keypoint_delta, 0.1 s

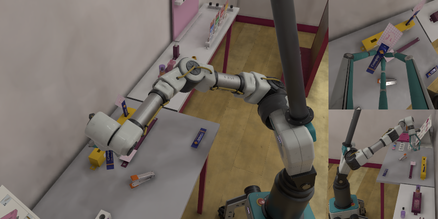R -228 817 696, -12 85 51, 99 5 15, 22, tips 0 -30 201, 10 5 200, -9 5 200. Base. Camera 947, -3 68 74, 100 4 0

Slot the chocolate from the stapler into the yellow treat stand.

R523504525479476517446474525t500505499i499496499m501496499 B500500500
